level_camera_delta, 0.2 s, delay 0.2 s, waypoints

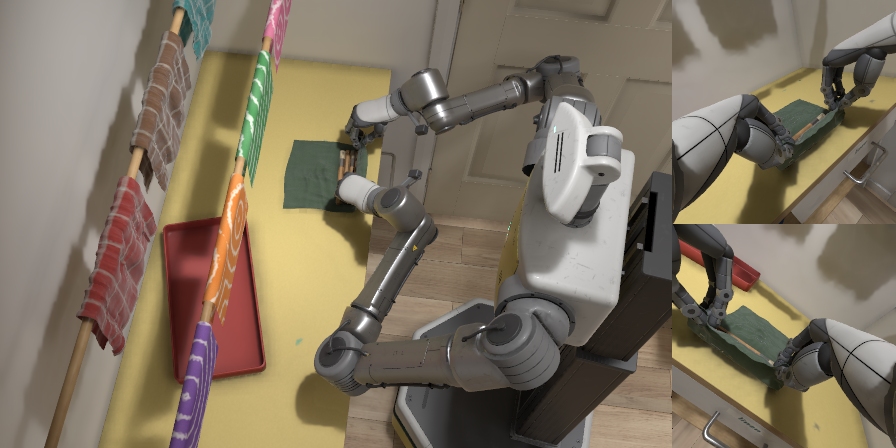R 65 1617 1092, -16 99 -3, -99 -16 2, 0, tips 19 49 132, 25 60 135, 6 58 134, -11 54 131. L 51 1616 952, 3 93 38, 89 15 -44, 0, tips 18 -46 133, 25 -57 136, 6 -56 134, -11 -57 131. Base. Camera 2441, 0 88 47, 100 0 0

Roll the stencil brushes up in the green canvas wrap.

R491499504500501489500t502519490i496485494m500496498r500501500 L490500498497499489500t500491497i498508497m500502499 B500500500
